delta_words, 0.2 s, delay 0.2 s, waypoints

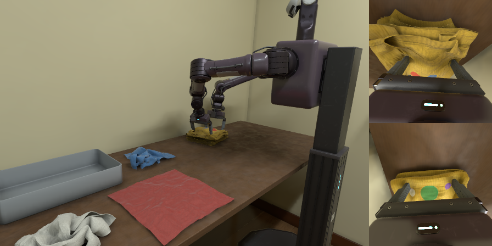R 203 428 1534, -11 98 -17, 85 0 -52, 110. L 118 414 1431, 20 92 33, -85 0 52, 110. Base. Camera 1271, 0 25 97, 100 -2 0

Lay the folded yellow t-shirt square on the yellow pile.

R down 2 tipaway 0 open 1 L left 14 near 22 cw 1 B501500500
